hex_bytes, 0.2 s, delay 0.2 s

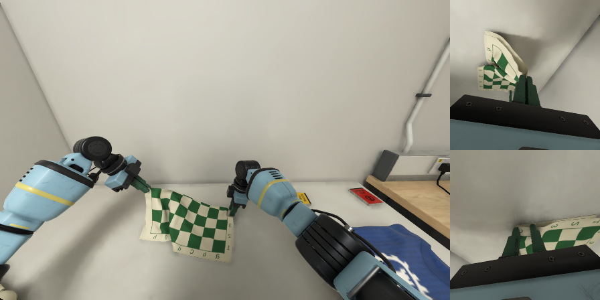R 30 498 465, -26 97 0, 4 1 -100, 22. L -291 361 439, 40 88 25, -3 -26 96, 2. Base. Head 0 25. Camera 1367, 0 42 91, 100 0 0

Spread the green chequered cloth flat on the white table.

805801810800800800EB1800800800800800800FCF800800800800800
